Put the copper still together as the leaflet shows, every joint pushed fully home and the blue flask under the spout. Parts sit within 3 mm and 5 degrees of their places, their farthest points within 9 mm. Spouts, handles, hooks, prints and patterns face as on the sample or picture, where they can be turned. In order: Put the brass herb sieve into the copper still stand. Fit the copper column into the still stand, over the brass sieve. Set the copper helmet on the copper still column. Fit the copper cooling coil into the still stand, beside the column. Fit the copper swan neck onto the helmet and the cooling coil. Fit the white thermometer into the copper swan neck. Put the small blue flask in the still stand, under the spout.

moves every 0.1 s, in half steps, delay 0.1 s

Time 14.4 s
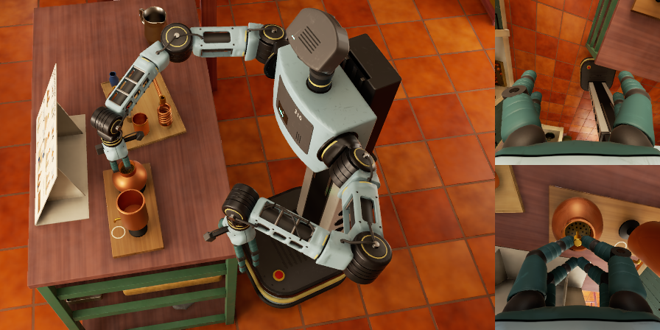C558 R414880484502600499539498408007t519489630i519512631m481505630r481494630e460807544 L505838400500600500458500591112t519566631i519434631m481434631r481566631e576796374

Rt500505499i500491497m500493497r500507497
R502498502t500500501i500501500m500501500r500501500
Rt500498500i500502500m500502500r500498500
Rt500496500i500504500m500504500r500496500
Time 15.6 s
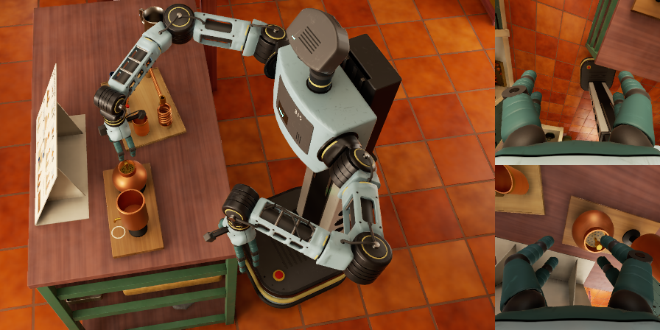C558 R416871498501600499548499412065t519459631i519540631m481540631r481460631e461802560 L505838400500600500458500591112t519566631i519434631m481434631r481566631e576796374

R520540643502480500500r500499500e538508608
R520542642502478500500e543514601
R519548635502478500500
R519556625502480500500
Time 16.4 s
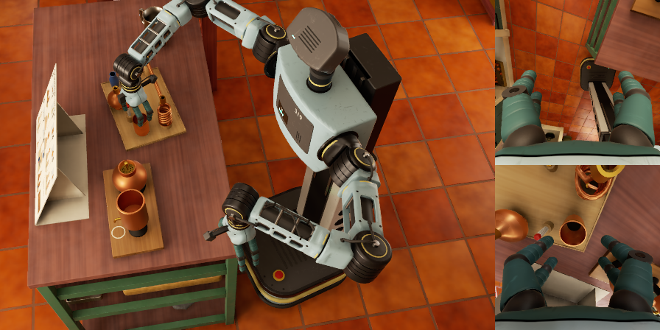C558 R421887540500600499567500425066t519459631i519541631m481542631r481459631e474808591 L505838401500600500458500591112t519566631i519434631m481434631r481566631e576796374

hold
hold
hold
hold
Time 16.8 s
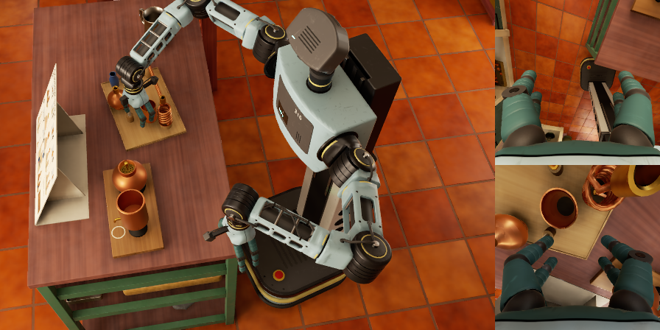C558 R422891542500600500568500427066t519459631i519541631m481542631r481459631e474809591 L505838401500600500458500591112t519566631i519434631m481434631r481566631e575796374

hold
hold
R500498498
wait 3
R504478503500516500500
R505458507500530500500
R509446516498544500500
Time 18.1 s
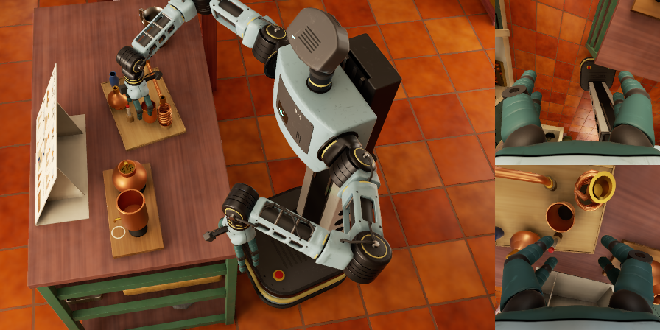C558 R423883546500600500546500411066t519459631i519541631m481542631r481459631e479808596 L505838400500600500458500591112t519566631i519434631m481434631r481566631e576796374

R524526551500548500500
R519538542500548500500
R515544531500546500500
R509534518500532500500
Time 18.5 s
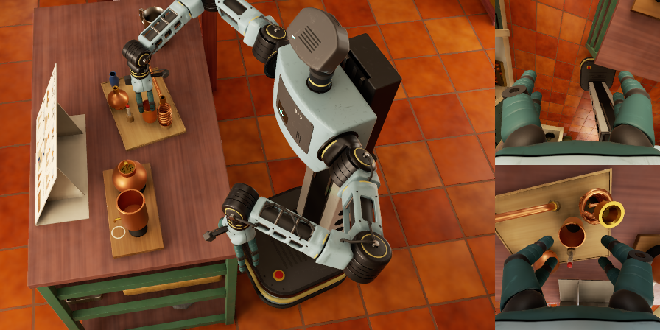C558 R427887554500600500519500402066t519459631i519541631m481542631r481459631e484810601 L505838401500600500458500591112t519566631i519434631m481434631r481566631e575796374

hold
hold
hold
hold
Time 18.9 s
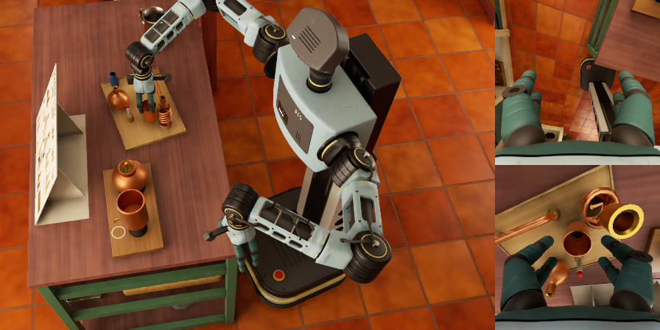C558 R428891556500600500505500400066t519459631i519541631m481542631r481459631e485811602 L504838401500600500458500591112t519566631i519434631m481434631r481566631e575796374

R504520501t500505500i500495500m500495500r500505500
R504540501
R504550501t500505500i500495500m500495500
R502544500t500505500i500495500m500495500r500505500
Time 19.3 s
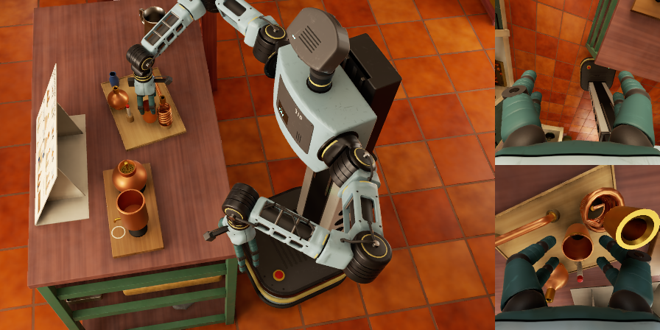C558 R428895556500600500506500400059t519463631i519538631m481538631r481463631e484812601 L505838401500600500458500591112t519566631i519434631m481434631r481566631e575796374

R502528500t500501500i500499500m500499500r500501500
Rt500504499i500493499m500493499r500507499
Rt500502500i500497500m500497500r500503500
Rt500505500i500494499m500494500r500507499
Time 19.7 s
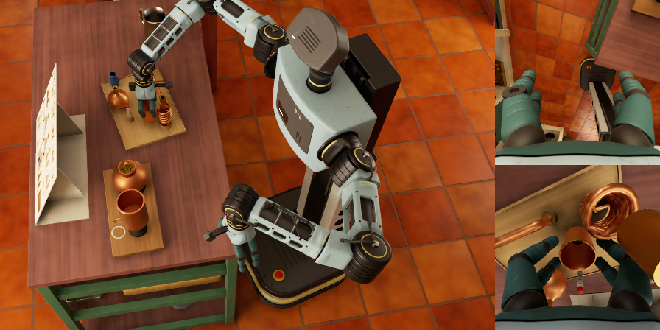C558 R428900556500600500506500400050t519467631i519533631m481533631r481467631e483813600 L504838401500600500458500591112t519566631i519434631m481434631r481566631e575796374

Rt500500501i500501500m500500501r500499500
Rt500499500i500501500r500499500
Rt500511500i500489500m500489500r500511500
R500498498502502500500
R500496498t500512500i500488500m500491500r500508500
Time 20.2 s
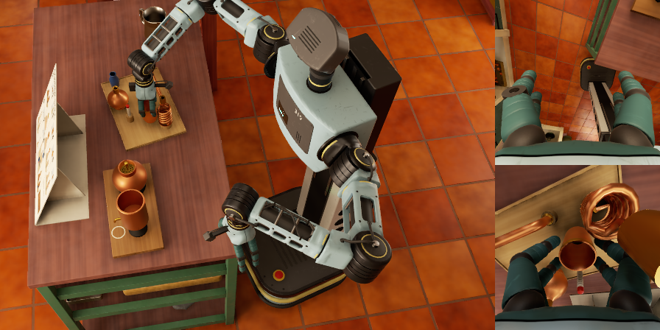C558 R428900556500600500506500400043t519470631i519530631m481530631r481470631e483813600 L504838401500600500458500591112t519566631i519434631m481434631r481566631e575796374

Rt500505498i500491498m500488497r500510497
Rt500517493i500472488m500468487r500530488
Rt500523489i500464482m500460481r500537482
Rt500522491m500462482
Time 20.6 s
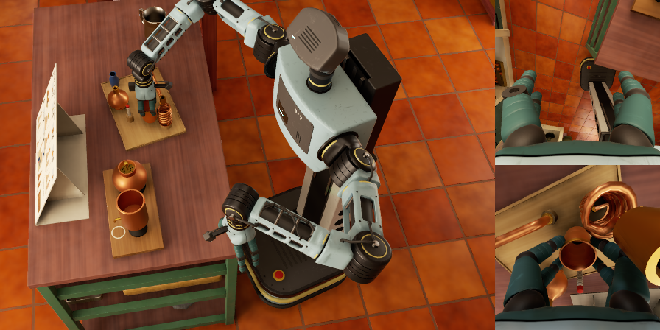C558 R428900556500600501505501400033t519476631i519525631m481528632r481473631e482813599 L504838401500600500458500591112t519566631i519434631m481434631r481566631e575796374

Ri500467484
hold
hold
R500474498
R499448496
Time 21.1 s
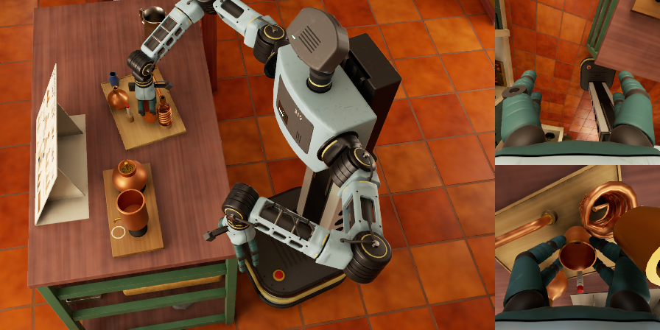C558 R428899556500600501505501400031t520477630i519524631m481527631r481474631e482812599 L505838401500600500458500591112t519566631i519434631m481434631r481566631e575796374

R495416491
R489398482500498500500t499522491i500465482m500460480r500539481
R476390465500496500500t499525489i500461479m500456476r500542477
R464392449500494500500t499528487i500457474m500453471r500546472
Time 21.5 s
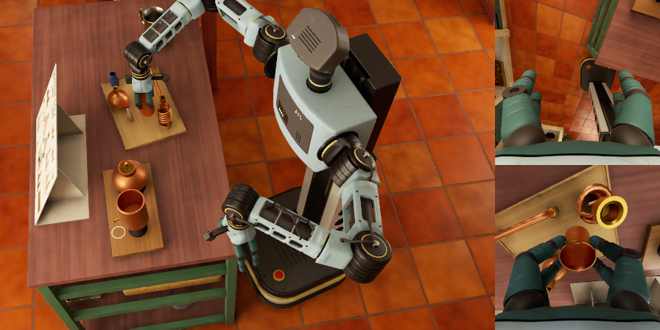C558 R426886554500600500505500400031t519477630i519524631m481527631r481474631e484811601 L505838401500600500458500591112t519566631i519434631m481434631r481566631e575796374

R451402431500492500500t499529486i500456472m500451469r500547470
R446414416500492500500
R452426402500492502500m500452471r500547472e439460420
R464432392500492502500
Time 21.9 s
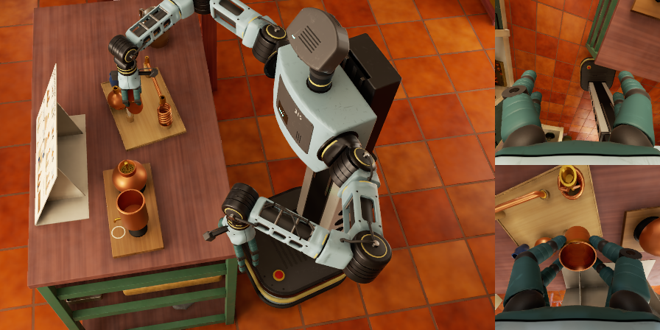C558 R418871543500600500509500400030t519478630i519524631m481527631r481474631e477807594 L504838401500600500458500591112t519566631i519434631m481434631r481566631e575796374

R479436385498492502500
R490436381498492502500
R501440378498492502500
R509442378498492502500
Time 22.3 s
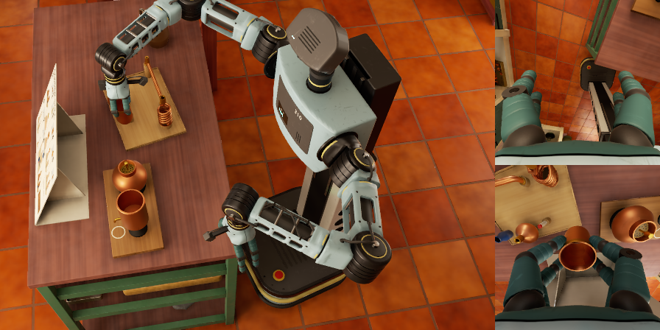C558 R414860524500600500514500401030t519478630i519524631m481527631r481474631e468801581 L505838400500600500458500591112t519566631i519434631m481434631r481566631e575796374

R515448377498492502500
R521456376498492502500
R523476376498492502500
R523500378
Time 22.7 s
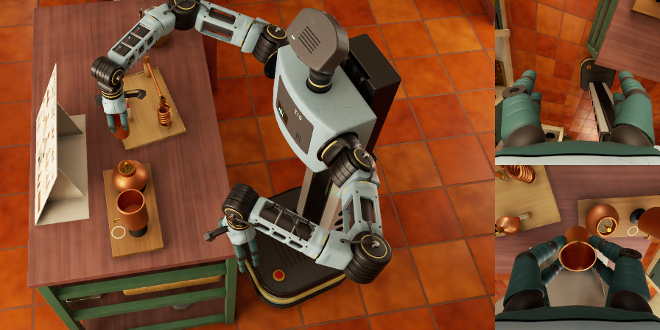C558 R416852503499600499518499402030t519478630i519524630m481527631r481474631e464797566 L505838400500600500458500591112t519566631i519434631m481434631r481566631e576796374

R519536400498494502500
R515564425498494502500
R509576457
R505570481
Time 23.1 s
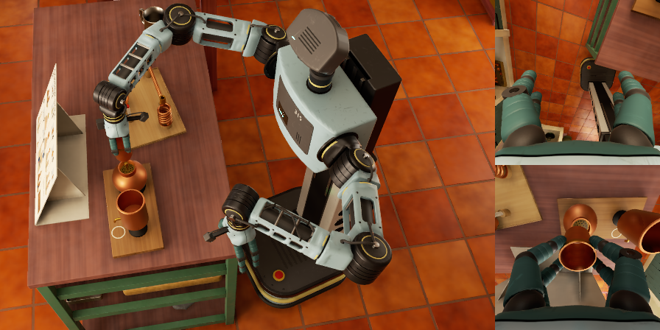C558 R418858487499600499522499402030t519478630i519524630m481527631r481474631e461798553 L505838400500600500458500591112t519566631i519434631m481434631r481566631e576796374

R503546496t499528487i501456472m501452470r501547471
R504524501
hold
hold
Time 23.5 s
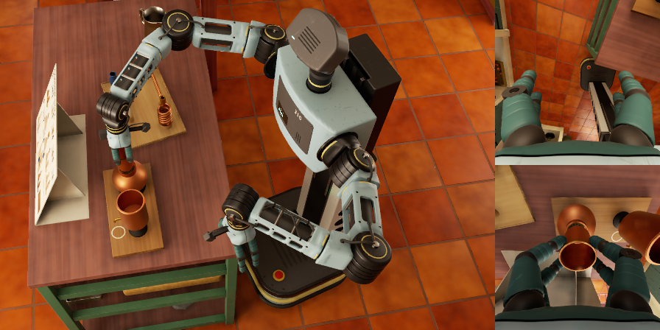C558 R419866485498600498522499403030t519478630i519524630m481527631r481474631e460802551 L505838400500600500458500591112t519566631i519434631m481434631r481566631e576796374

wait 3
R501498504
hold
R501498504
hold
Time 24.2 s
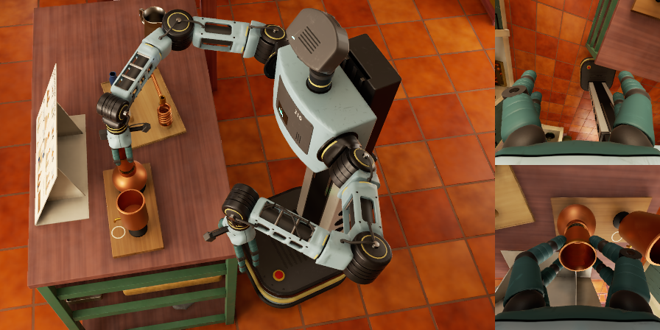C558 R419866485498600498522499403030t519478630i519524630m481527631r481474631e460802551 L505838400500600500458500591112t519566631i519434631m481434631r481566631e576796374

hold
R502500502
Rt499528488i501456473m501452470r501547471
Ri501456473m501452470r501547471
R504500503i501456473m501452470r501547471
R506502503i501456473m501452470r501547471
R506506503i501456473m501452470r501547471e500496498
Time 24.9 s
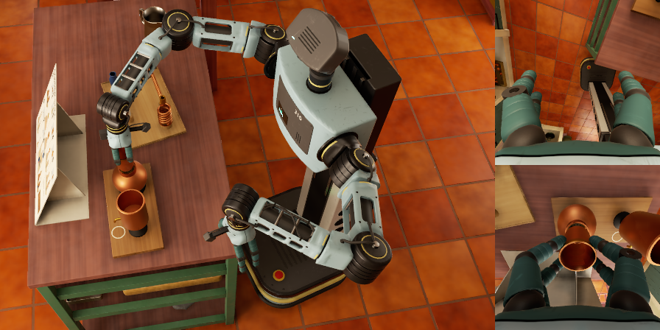C558 R419866485498600498522499403030t519478630i519524631m481527631r481474631e460802551 L505838400500600500458500591112t519566631i519434631m481434631r481566631e576796374

R504510503i501456473m501452470r501547471
R502514502i501456473m501452470r501547471
R502520502i501456473m501452470r501547471
R502524502t499527488i501456473m501452470r501547471
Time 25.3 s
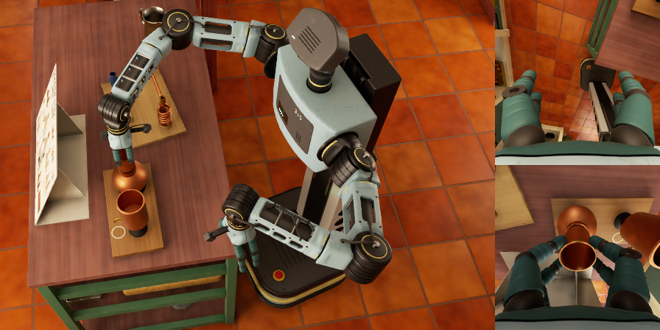C558 R419868485498600498522499403030t519478630i519524631m481527631r481474631e460801551 L505838400500600500458500591112t519566631i519434631m481434631r481566631e576796374

R502526502i502456472m501452469r502547470
R502530502i502456472m502452469r502547470
R500536502i502456473m502452470r502547471
R498540502i502457473m502453470r502547471
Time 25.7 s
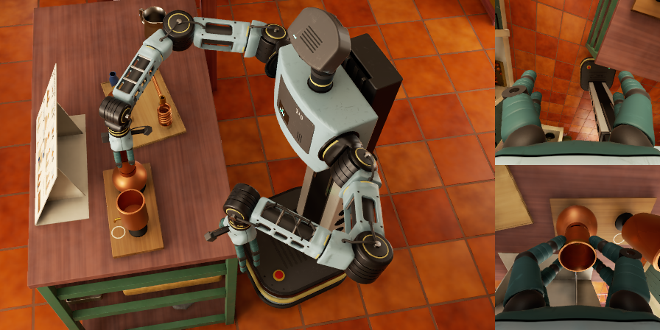C558 R419870485498600498522499403030t519477630i519523630m481526631r481474631e460803551 L505838400500600500458500591112t519566631i519434631m481434631r481566631e576796374

R497542504t499530486m500453472r500547472
R497538504
hold
hold
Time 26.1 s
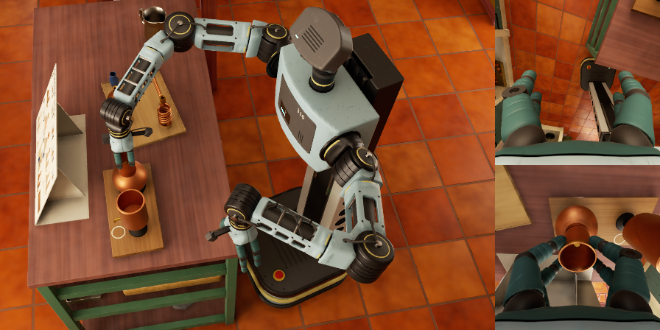C558 R419872485497600498522498403029t520478629i519523630m481526631r481474631e460804550 L506838400500600500458500591112t519566631i519434631m481434631r481566631e575796374

hold
R499518504500500498500t499523491i500465483m500462482r500538482
R502504502500500500500t500508497i500487496m500486496r500514496
R502500502t500499500i500501500m500501500r500499500
R502496502t500497500i500503500m500503500r500497500
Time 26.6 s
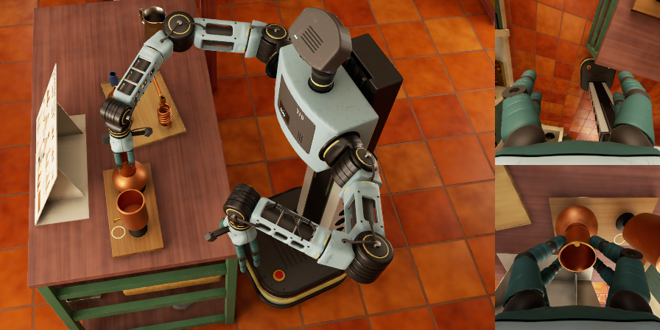C558 R419871485497600498522499403032t520477629i519524630m481527631r481473631e460804551 L505838400500600500458500591112t519566631i519434631m481434631r481566631e575796374

R501476506500498500500t500496500i500504500m500504500r500496500
R500452512500494500500t499482501i500517501m500516500r500483500
R493436539500490500500t499468501i500533500m500531499r500471500
R486438571500484500500t499475501i500530499m500524499r500478500
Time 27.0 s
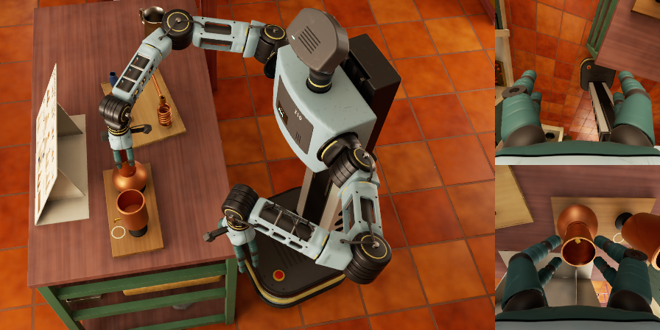C558 R419867486497600498524499403055t519464631i519535631m481537632r481462631e460802552 L504838400500600500458500591112t519566631i519434631m481434631r481566631e576796374

R478460604500482498500t499487500i500516499m500513499
R473488623502480498500i500503500m500502500
R469510633502480498500
R469524633502480498500
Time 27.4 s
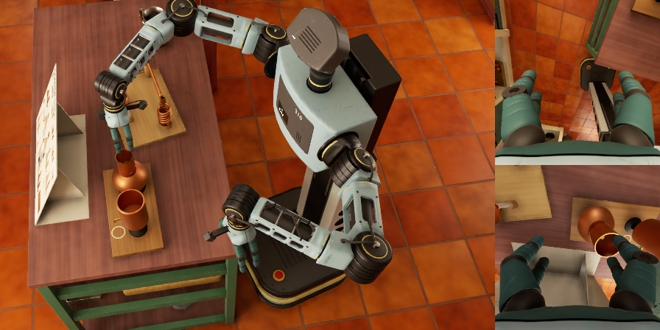C558 R415861502498600498534499406096t518445631i519557631m481555631r481445631e462800563 L505838400500600500458500591112t519566631i519434631m481434631r481566631e576796374

R471530633502478498500i500499500
R471530633502478498500
R471530633502478500500e523514557
R471530633502480500500
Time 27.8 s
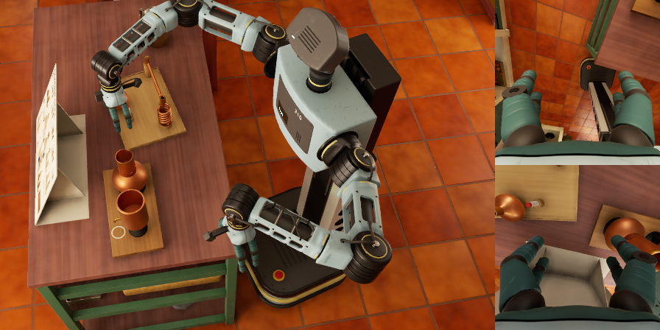C558 R410866524499600498546499411095t518445631i519555631m481555631r481445631e466803576 L505838400500600500458500591112t519566631i519434631m481434631r481566631e576796374

R469530633502480500500
R469530633502480500500
R469532633504480501500
R471534631504480501500
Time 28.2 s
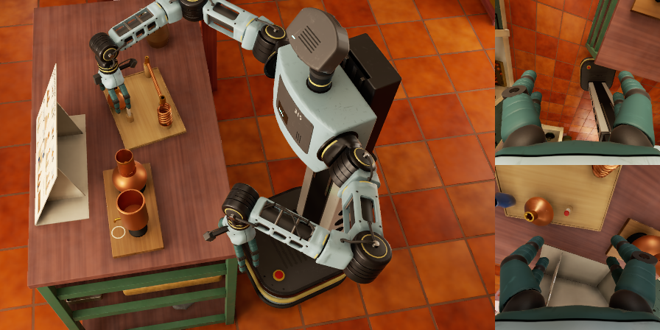C558 R404871546500600498556499417095t518445631i519555631m481555631r481445631e470806585 L505838401500600500458500591112t519566631i519434631m481434631r481566631e576796374

R475542622504480501500
R478552606502482500500
R484558578502484500500
R490556549502488500500
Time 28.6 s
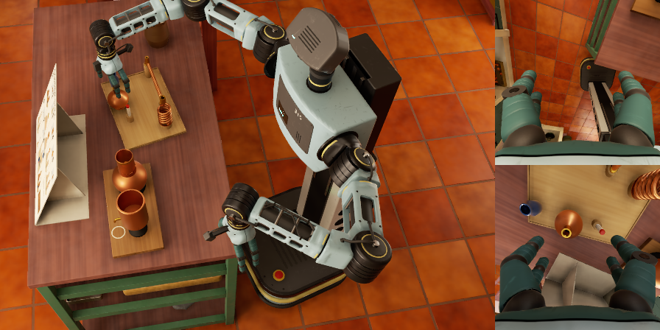C558 R400879566500600499565499424095t518445631i519555631m481555631r481445631e472809588 L505838401500600500458500591112t519566631i519434631m481434631r481566631e576796374

R496540524502492500500
hold
hold
hold
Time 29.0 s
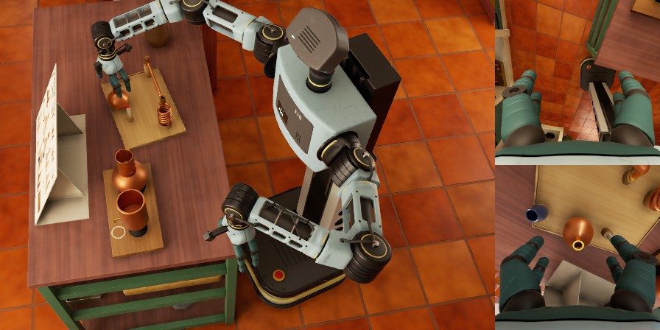C558 R399885571500600500568500427095t518445631i519555631m481555631r481445631e472812587 L504838401500600500458500591112t519566631i519434631m481434631r481566631e576796374

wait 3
R503498496
hold
R503498496
hold
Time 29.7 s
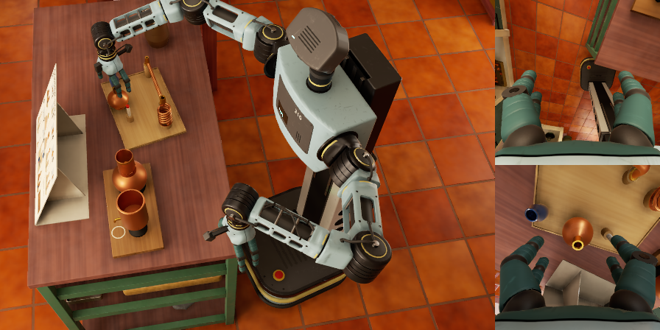C558 R399885570500600500568500427095t518445631i519555631m481555631r481445631e472812587 L504838401500600500458500591112t519566631i519434631m481434631r481566631e576796374

hold
hold
R502534500t500505500i500495500m500496500r500505500
R502568500
R502588498t500505500i500495500m500496500r500505500
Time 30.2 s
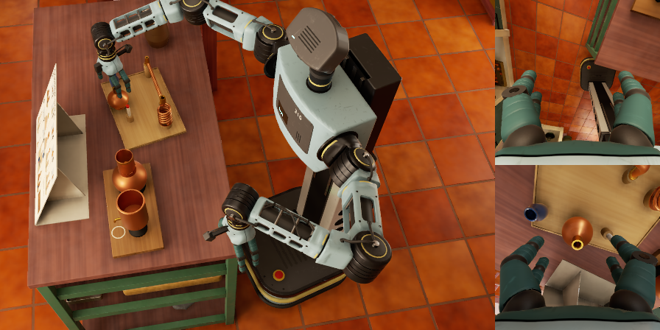C558 R399886570500600500568500427093t518446631i519554631m481554631r481446631e471812587 L505838401500600500458500591112t519566631i519434631m481434631r481566631e576796374

R502588500t500505500i500495500m500496500r500505500
R502572500i500496500m500496500r500504500
R504556501i500495500m500496500r500505500
R504534501t500510500i500485500m500485500r500515500
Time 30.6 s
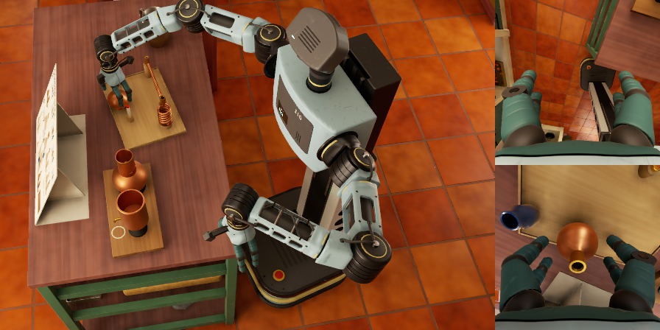C558 R399901570501600500568499427080t518452631i519548631m481549631r481452631e469818583 L504838401500600500458500591112t519566631i519434631m481434631r481566631e576796374

Rt500503500i500495500m500496500r500505500
Rt500498500i500503500m500502500r500497500
hold
R502498498
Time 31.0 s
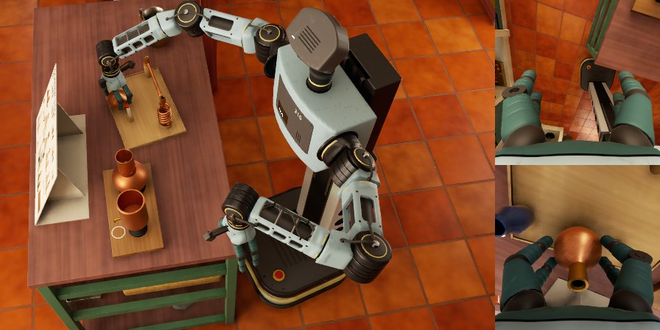C558 R399905570500600500568500427069t518456631i519542631m481543631r481459631e469820582 L505838401500600500458500591112t519566631i519434631m481434631r481566631e576796374

hold
Rt500511500i500488500m500489500r500512500
R502498498500498502500i500488500r500512500
Rt500511500i500489500m500489500r500511500
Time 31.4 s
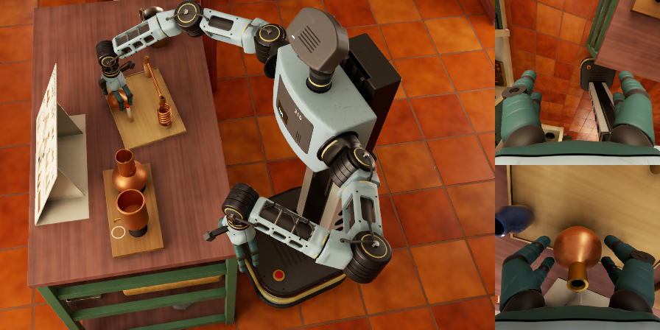C558 R399905570500600500568500427072t518456631i519544631m481545632r481456631e469820582 L504838401500600500458500591112t519566631i519434631m481434631r481566631e576796374

R502498500t500500499i500500499m500498500r500500499
Rt500512498i500480497m500481497r500520497
Rt500526494i500460488m500461489r500539488
Rt500536488i500448477m500449477r500552477
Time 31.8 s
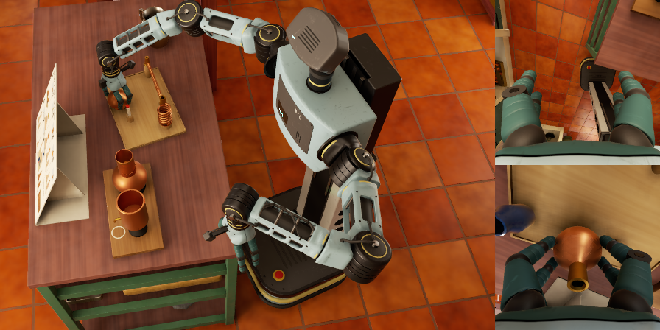C558 R399905570500600500569500427058t518463631i519537631m481538631r481463631e469820582 L504838401500600500458500591112t519566631i519434631m481434631r481566631e576796374

Rt500534489m500450478
hold
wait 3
R503472496e501484504
R503446492e506472513
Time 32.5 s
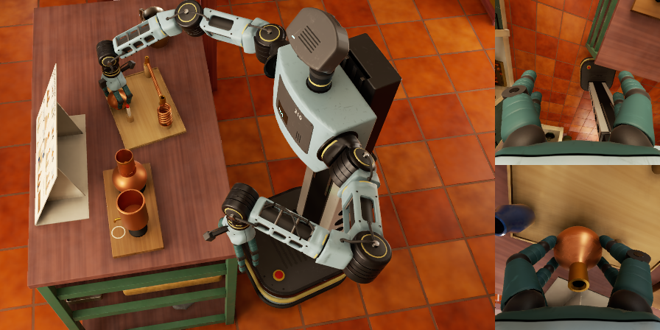C558 R399905570500600500569500427056t519465630i519537631m481537631r481464631e469820582 L504838401500600500458500591112t519566631i519434631m481434631r481566631e576796374

R508414479500500502500e510454524
R512398464e512454524
R518392440
R524394421
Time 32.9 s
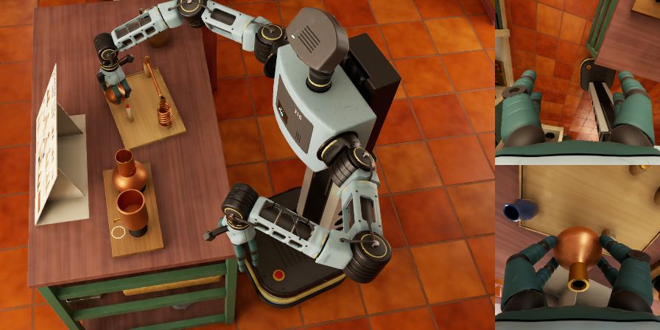C558 R399892566499600500569501427056t519465630i519537631m481537631r481464631e470814586 L504838401500600500458500591112t519566631i519434631m481434631r481566631e576796374

R527404403
R529414391
R530426383
R533434380
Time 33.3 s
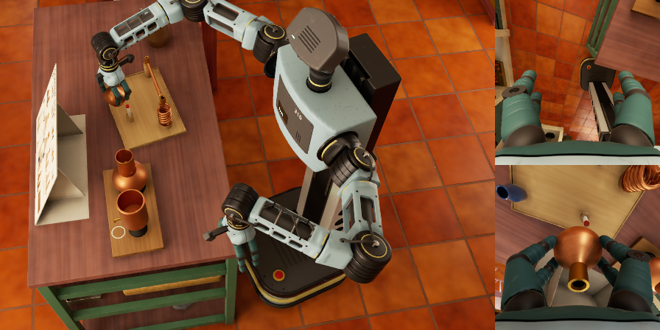C558 R403877551498600500569501427056t519465630i519537631m481537631r481464631e471808587 L504838401500600500458500591112t519566631i519434631m481434631r481566631e575796374

R533438378498500500500
R534440376
R534440376e475470443
R534442376e475468435
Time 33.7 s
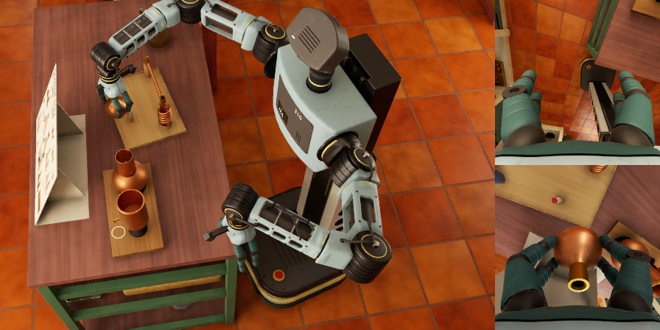C558 R408867530498600500569501427056t519465630i519537631m481537631r481464631e468804581 L504838401500600500458500591112t519566631i519434631m481434631r481566631e576796374

R534442376
R534442376498500500500
R533442378
R533444378
